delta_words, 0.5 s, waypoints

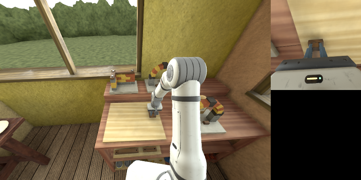R 152 682 505, 0 100 7, -100 0 -4, 22. Base. Head 8 39. Camera 753, 0 63 77, 100 0 0

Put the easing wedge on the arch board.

R down 18 tipaway 0 close 22 B500500500
